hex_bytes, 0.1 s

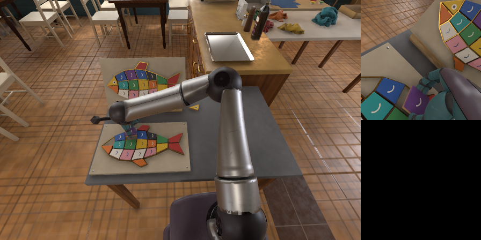R -240 643 441, 2 99 -14, -22 15 96, 44, tips 15 15 124, 24 75 126, 7 74 125, -10 42 56, -22 41 52. Base. Head -3 52. Camera 704, 0 79 62, 100 0 0

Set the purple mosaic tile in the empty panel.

800800800800800800B1E800800800800800800800800800800800800800800800800800800800800
